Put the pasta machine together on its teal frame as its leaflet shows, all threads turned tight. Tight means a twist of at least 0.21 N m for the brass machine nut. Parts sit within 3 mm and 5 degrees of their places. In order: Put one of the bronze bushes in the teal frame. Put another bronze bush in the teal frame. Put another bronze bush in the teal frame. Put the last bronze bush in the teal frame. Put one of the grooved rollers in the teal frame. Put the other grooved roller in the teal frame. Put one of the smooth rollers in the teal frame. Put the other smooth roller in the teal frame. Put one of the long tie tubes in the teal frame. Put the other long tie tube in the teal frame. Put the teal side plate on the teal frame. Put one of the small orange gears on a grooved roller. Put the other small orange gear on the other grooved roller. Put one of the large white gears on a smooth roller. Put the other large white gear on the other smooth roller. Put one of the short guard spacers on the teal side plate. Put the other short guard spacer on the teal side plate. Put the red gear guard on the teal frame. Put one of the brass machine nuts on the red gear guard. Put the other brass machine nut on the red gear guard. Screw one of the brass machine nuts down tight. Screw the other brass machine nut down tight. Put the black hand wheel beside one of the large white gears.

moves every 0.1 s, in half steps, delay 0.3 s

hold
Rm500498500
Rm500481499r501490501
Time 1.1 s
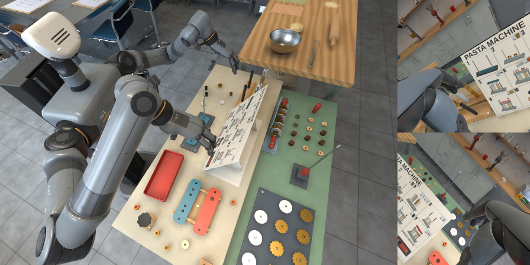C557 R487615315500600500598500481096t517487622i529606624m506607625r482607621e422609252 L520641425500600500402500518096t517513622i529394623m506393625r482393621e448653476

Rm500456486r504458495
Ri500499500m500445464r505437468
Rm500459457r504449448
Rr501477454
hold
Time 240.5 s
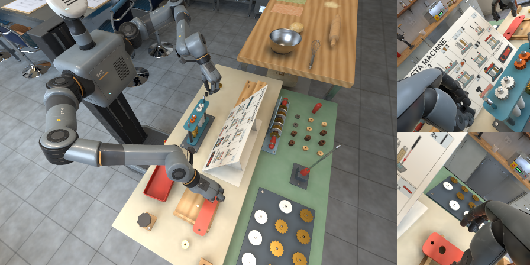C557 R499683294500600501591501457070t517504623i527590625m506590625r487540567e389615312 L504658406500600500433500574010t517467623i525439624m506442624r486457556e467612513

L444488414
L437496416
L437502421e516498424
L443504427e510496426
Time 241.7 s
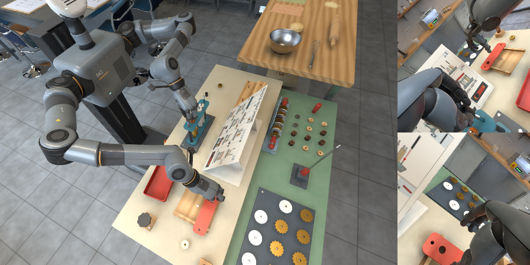C557 R499683294500600501591501457070t517504623i527590625m506590625r487540567e389615312 L479655367500600500433500574010t517467623i525439624m506442624r486457556e477614476

L500502500
L500506500
L500508500
L500508500
L499506502
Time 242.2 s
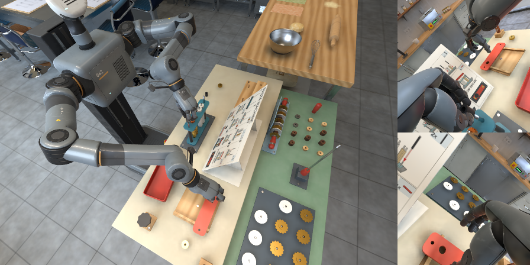C557 R499683294500600501591501458070t517504623i527590625m506590625r487540567e389615312 L479656367500600500433500574010t517467623i525439624m506442624r486457556e477614476

L499506502
Lt499492498m500504499
hold
hold
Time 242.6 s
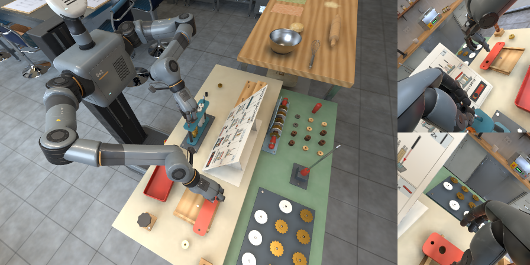C557 R499683294500600501591501458070t517504623i527590625m506590625r487540567e389615312 L479658367500600500433500574010t517467623i525439624m506442624r486457556e477615476

L500512500
L500528500
L500538500
L500540500t501494498i500503499m500503498
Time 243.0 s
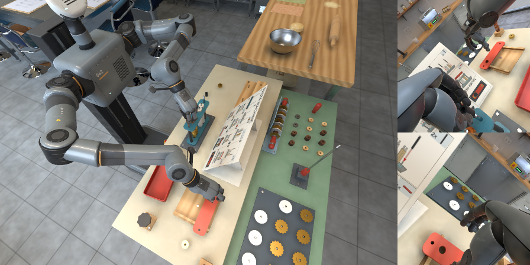C557 R499683294500600501591501457070t517504623i527590625m506590625r487540567e389615312 L479659367500600500433500574010t515467623i525440624m506441625r486457556e477616476

L500534500t500498500i500501500m500501500
L500524500t500501500i500499500m500499500
Lt500501500i500498500m500498500
L500502500t500501500i500498500m500498500
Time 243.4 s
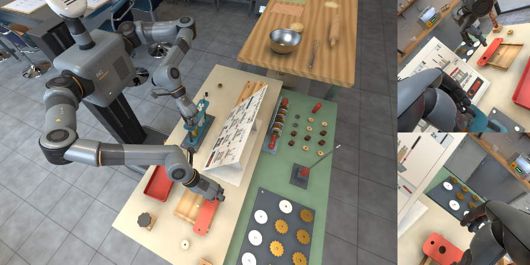C557 R499683294500600501591501457070t517504623i527590625m506590625r487540567e389615312 L479667367500600500433500574011t515468623i525440624m506441625r486457556e478620476

Lt500502500i500497500m500497500
Lt500506500i501494500m500493500r500501502
Lt501506500m500492500r500501505
Lt501504500r500503506
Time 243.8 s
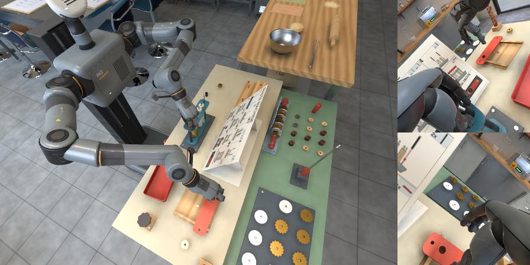C557 R499683294500600501591501457070t517504623i527590625m506590625r487540567e389615312 L479668367500600500433500574015t515470624i525437624m506439625r486457556e478621476

Lr500502506
Lt501500500i500499500r500501505
Lr500500504
hold
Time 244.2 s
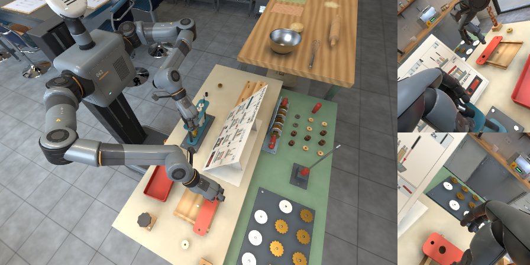C557 R499683294500600501591501457070t517504623i527590625m506590625r487540567e389615312 L479668367500600500433500574027t516475624i525432624m506431625r487460563e478621476

hold
L499488502
L499476502t500502500i500498500m500498499
L500464500
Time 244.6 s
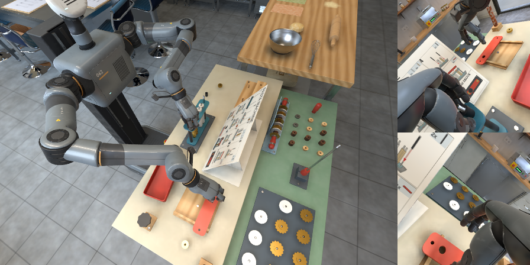C557 R499683294500600501591501457070t517504623i527590625m506590625r487540567e389615312 L479668367500600500433500574027t517475624i525431624m506431625r487460566e478621476

L502456504m500499500e498472503
L511454519500502500500
L521456537500504500500
L534468558500504500500
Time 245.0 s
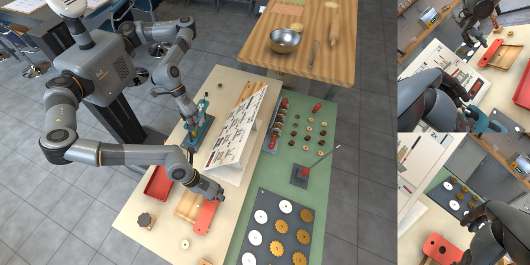C557 R499683294500600501591501457070t517504623i527590625m506590625r487540567e389615312 L479661367500600500433500574031t517477624i526430624m506429624r487460566e478617476

L540482574500504500500
L547492583502504501500
L552500589502504501500e476492589
L552506593500504500500e467490591
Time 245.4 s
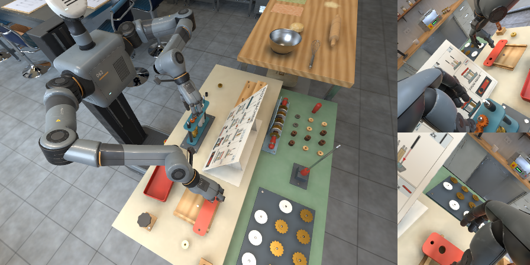C557 R499683294500600501591501457070t517504623i527590625m506590625r487540567e389615312 L486654379501600500435501576031t517477624i526430624m506430625r487460566e476614489

L549510594500504500500e461492589
L544520593500504500500e458494580
L537530593502504501500
L524546587502504501500
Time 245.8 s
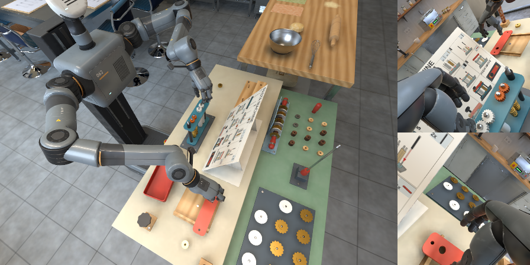C557 R499683294500600501591501458070t517504623i527590625m506590625r487540567e389615312 L497655399500600500438501578031t517477624i526430624m506430625r487460566e469612509

L512560581500504500500
L504570579500504500500
L499574575
L497576574502502501500
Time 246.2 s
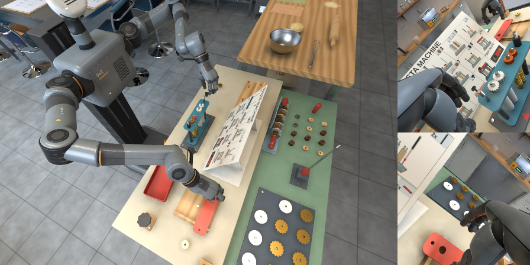C557 R499683294500600501591501458070t517504623i527590625m506590625r487540567e389615312 L503665419500600500440500580031t517477624i526430624m506430625r487460566e459612524

L495576573
L495576573500502500500
L495576573
L496572569
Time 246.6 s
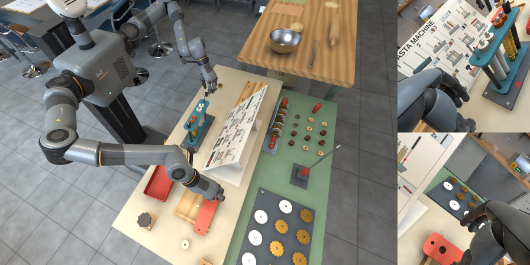C557 R499683294500600501591501458070t517504623i527590625m506590625r487540567e389615312 L502681435500600500442500582031t517477624i526430624m506430625r487460566e449611533

L496566562
L496550547
L497532531500502500500
L499516516
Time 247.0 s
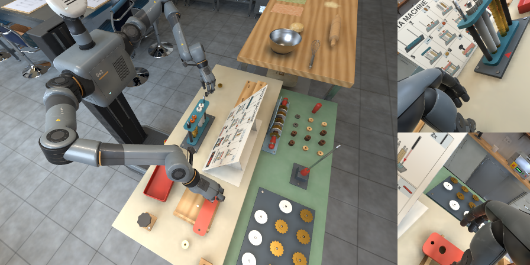C557 R499683294500600501591501458070t517504623i527590625m506590625r487540567e389615312 L501697450500600500443500582031t517477624i526430624m506430625r487460566e443610537

hold
hold
hold
L500508500
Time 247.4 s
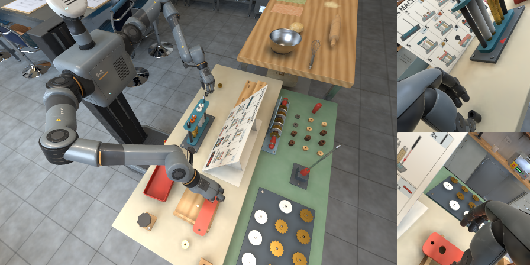C557 R499683294500600501591501457070t517504623i527590625m506590625r487540567e389615312 L501702455500600500444500583031t517477624i526430624m506430625r487460566e441610538

L500518500t500497500i500502500m500503500
L500524500t500494500i500504500m500505500
L498524499i500504500m500506500
L500520500t500495500i500504500m500506500
L500518500502498501500t500496500i500504500m500506500
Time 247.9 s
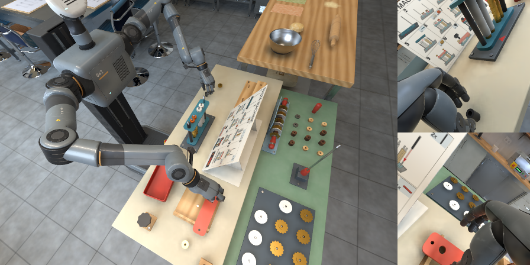C557 R499683294500600501591501457070t517504623i527590625m506590625r487540567e389615312 L501705455500600500443500582026t517474624i526431624m506432625r487460566e443611538

Lt500496500i500504500m500506500
L500502500500500500500t500496500i500504500m500506500
L500500500t500495500i500504500m500506500
Lt500501500i500505500m500500499
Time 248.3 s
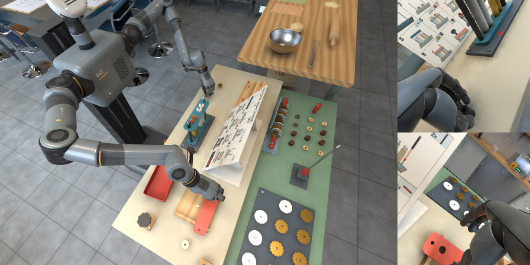C557 R499683294500600501591501457070t517504623i527590625m506590625r487540567e389615312 L501709455500600501443499582015t517469624i525436625m506439625r487460566e444614537

Li500505500
Lt500494498i500501499m500504498
Lt501489497i500501499m500506498r500500498
Lt501492498i500499499m500505499r500500497
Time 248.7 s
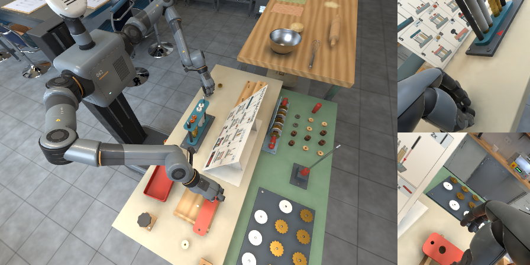C557 R499683294500600501591501457070t517504623i527590625m506590625r487540567e389615312 L501709455500600501443499582013t517470624i525440625m506441625r487460566e444614537

Lt501492498i500501499
Li500503499r500500497
L500498500t500492498m500505498r500500497
L500490500
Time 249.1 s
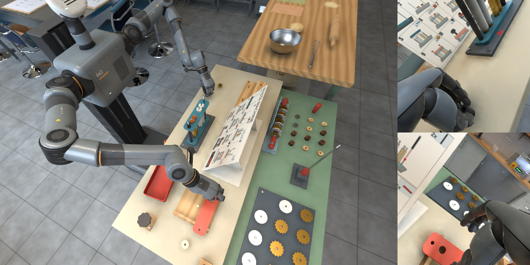C557 R499683294500600501591501457070t517504623i527590625m506590625r487540567e389615312 L501709455500600501443499582011t517467624i525439624m506442625r487460564e444614537

L501478498r500499497
L500464488500498500500
L500454478
L501440465500496500500r500499499
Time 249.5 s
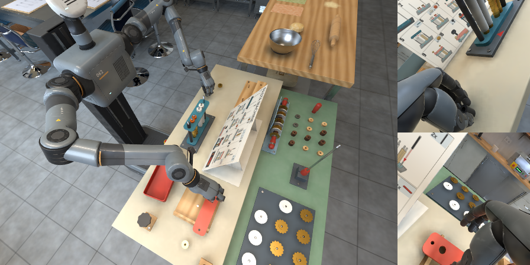C557 R499683294500600501591501457070t517504623i527590625m506590625r487540567e389615312 L501707455500600501443499582010t517467624i525439624m506442625r487460561e443613537

L503428454500494500500
L505418448500492500500
L506416447500492500500
L503416444500492500500m500506497
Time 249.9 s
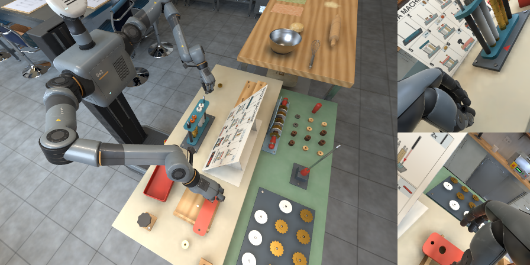C557 R499683294500600501591501457070t517504623i527590625m506590625r487540567e389615312 L501694447500600501440499580010t517467624i525439624m506442625r487458559e443610537

L503418444500492500500m500506498r500500499e526494479
L502418442500490500500
L500420438500490500500
L498426434500486500500
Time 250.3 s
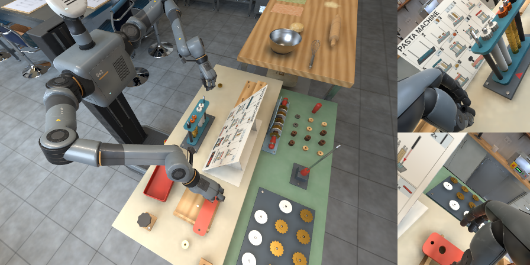C557 R499683294500600501591501457070t517504623i527590625m506590625r487540567e389615312 L502675435500600501435499576010t517467624i525439624m506442625r487458558e448609533

L494430429500484500500
L487448425500480500500
L481466423500476500500t500491498m500506497r500499500
L481482433501476498500t500490497i500504499m500507496r500499499e547508438
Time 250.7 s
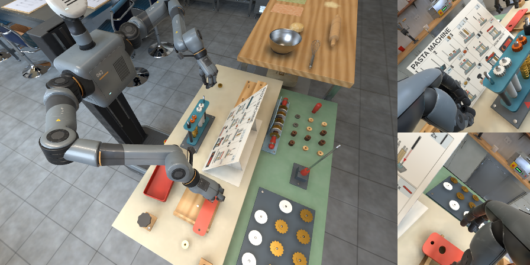C557 R499683294500600501591501457070t517504623i527590625m506590625r487540567e389615312 L502659421500600501428499569010t517467624i525439624m506442625r487458558e458610525

L485492450501482498500e534502448
L490504472498490499500m500507497
L494512487498496499500
L498510496500498500500t500493499i500502500m500505498
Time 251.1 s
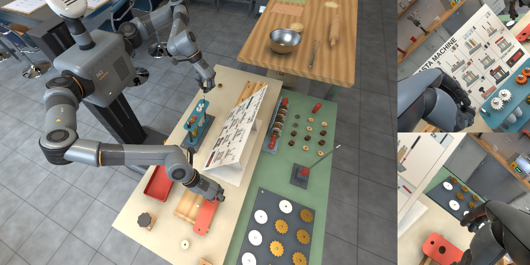C557 R499683294500600501590501457070t517504623i527590625m506590625r487540567e389615312 L498654406500600501417499556010t517467624i525440624m506443625r486457557e468611511

L500504500
Lr500500501
Lt500492498
L499500502
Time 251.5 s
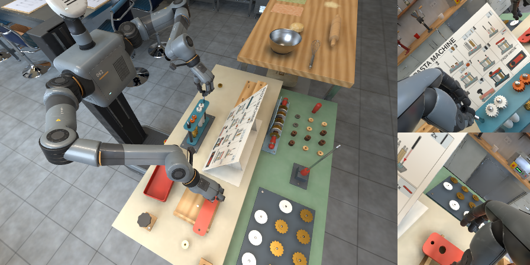C557 R499683294500600501591501457070t517504623i527590625m506590625r487540567e389615312 L497655404500600500416499554010t517468624i525439625m506443625r486457557e469612509

L499504502
L499508502
L499510502
L499510502
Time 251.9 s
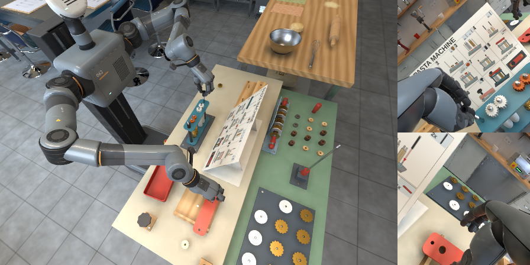C557 R499683294500600501591501458070t517504623i527590625m506590625r487540567e389615312 L497656404500600500416500554010t517467624i525439625m506442625r486457558e469613509

hold
hold
L500500500
hold
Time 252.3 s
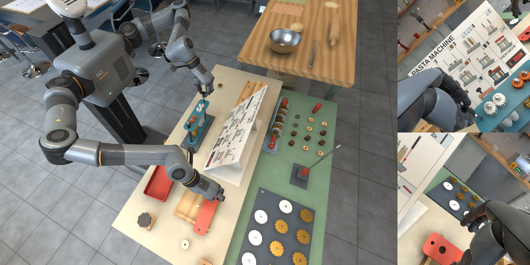C557 R499683294500600501591501458070t517504623i527590625m506590625r487540567e389615312 L497658405500600501416499554010t517467624i525439625m506442625r486457558e469613510

L500502500
L500512500
L500526500
L500538500
L500542500t500494498i500502499m500505498
L500534500t500498500i500501500m500502500
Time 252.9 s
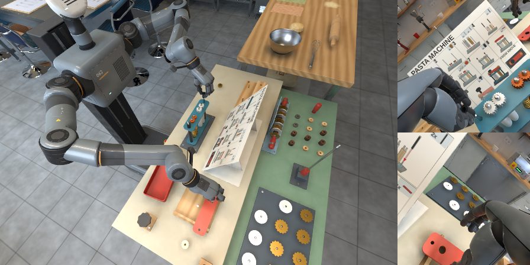C557 R499683294500600501591501457070t517504623i527590625m506590625r487540567e389615312 L497660405500600500416500554010t517467624i525439625m506443625r486457558e469615510

L500524500t500501500i500499500m500499500
L500512500t500501500i500498500m500498500
Lt500501500i500497500
Lt500502500i500497500m500497500
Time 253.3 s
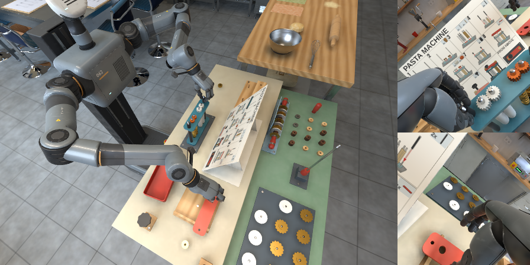C557 R499683294500600501591501457070t517504623i527590625m506590625r487540567e389615312 L497667405500600501416500554012t517469624i525439625m506442625r486457558e470618509

Lt500505500i501495500m500493500r500501501
Lt500506500i501494500m500491500r500501504
Lt500504499i500496500r500502506
Lr500501506
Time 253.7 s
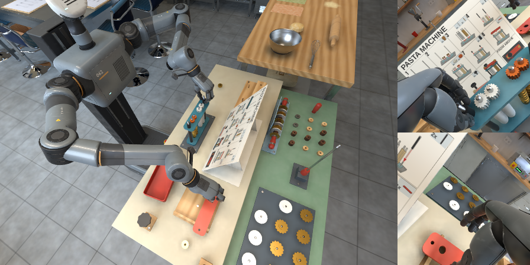C557 R499683294500600501591501457070t517504623i527590625m506590625r487540567e389615312 L497668405500600501416499554016t517471624i525436625m506439625r486457558e470618510

Lr500501505
hold
hold
hold
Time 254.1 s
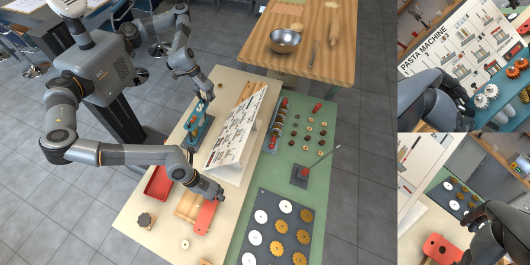C557 R499683294500600501591501457070t517504623i527590625m506590625r487540567e389615312 L497668405500600501416499554027t517475624i525431625m506431625r487459564e470618510

R498512492 L499490502
R498528482 L499480502t500502500i500498500m500498499
R495546471 L500476500t500508500i501492500m500492499
R495558461 L501474498
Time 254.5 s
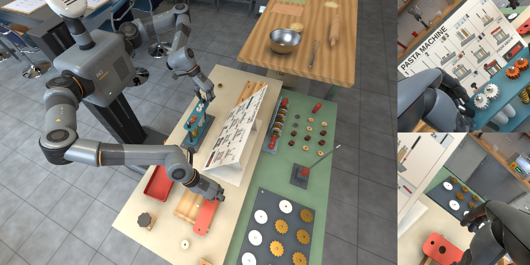C557 R499684294500600501591501457070t517504623i527590625m506590625r487540567e389615312 L497668405500600500416500554027t517475623i525431625m506431625r487460566e469618510

R496562459 L502470501500498500500m500495500
R496558462 L506470506500496500500e496480502
R496544469498502499500 L517482518500494500500
R497530479 L529494528500490500500
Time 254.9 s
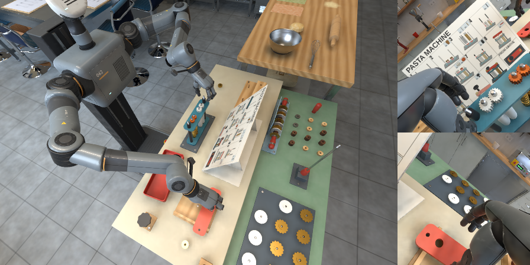C557 R498696286499600501591501458070t517504623i527590625m506590625r487540567e391622313 L497662405500600500416500554042t517482623i526424625m506424624r487460566e469616510

R498514492 L536510540500488500500
L542520549500488500500
L545528563500486500500
L546536575500484500500
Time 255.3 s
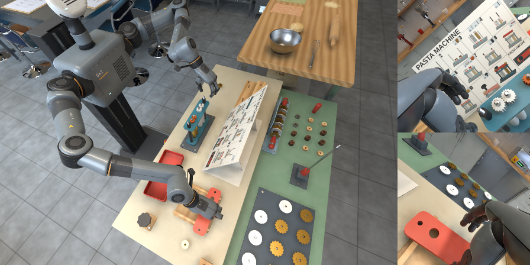C557 R498703281500600501590501457070t517504623i527590625m506590625r487540567e393627314 L503660411500600500412500548043t517483623i526423625m506424624r487460566e467614513

R500500500 L545542584500482500500
L542544587500478500500
L540544588500474500500
L540542585501472498500
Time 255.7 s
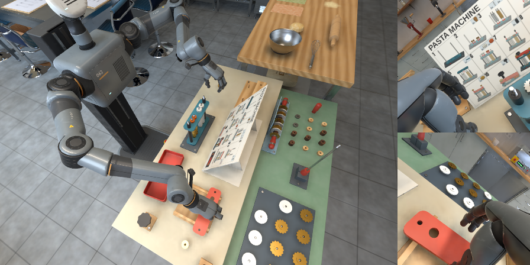C557 R498703281500600501590500457070t517504623i527590625m506590625r487540567e393627314 L513668426500600500407500537043t517483623i526423625m506424624r487460566e461614522

L537540579501472498500e478490519
L531538573500472500500e482496517
L525528557500478500500e487500513
L515520539500486500500
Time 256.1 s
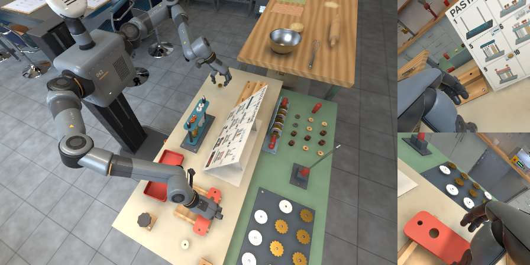C557 R498703281500600501590500457070t517504623i527590625m506590625r487540567e393627314 L522678445500600501401500517043t517483623i526423625m506424624r487460566e454613529

L507508519501492498500
L501504506
hold
hold
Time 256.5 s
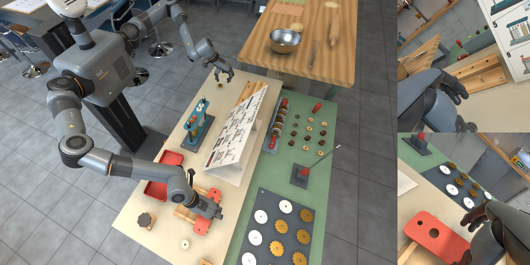C557 R498703281500600501590500457070t517504623i527590625m506590625r487540567e393627314 L526682454500600500400500505043t517483623i526423625m506424624r487460566e452613531

R498512499t500504500i500499500m500497500
R498526499t500506500i500496500m500495500
R498532499t500506500
R500528500t500505500i500496500m500495500
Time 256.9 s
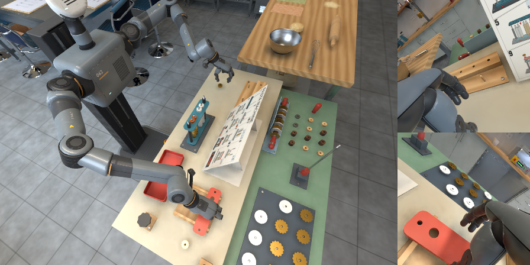C557 R498704281500600501590500457069t517504623i527590625m506590625r487540567e393627314 L526682454500600501400500505043t517483623i526423625m506424624r487460566e453613531

R500516500i500496500m500496500
Ri500496500
Rt500502500i500501500
Rt500507500i500499500m500498499r500500498
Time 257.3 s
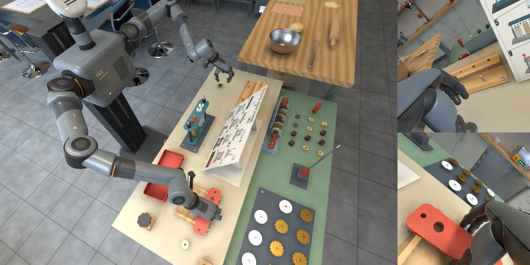C557 R497710281500600501590501457057t517510623i527585625m506583625r487540567e394630315 L526682454500600501400500505043t517483623i526423625m506424624r487460566e453613531

Rt501514499i500496500m500494499r500500497
Rt501518498i499493499m500492498
Rr500500497
Rt501518497i499491499m500488498r500500497
Rr500500497
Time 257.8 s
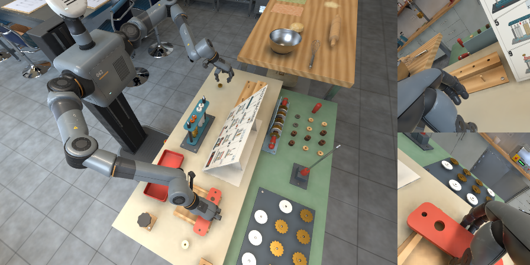C557 R497710281500600501590500457052t517514624i527583625m506582625r487540564e394630315 L526682454500600501400500505043t517483623i526423625m506424624r487460566e452613531

Rr500500497
Rr500500497
R499492502
R499486502r500501498
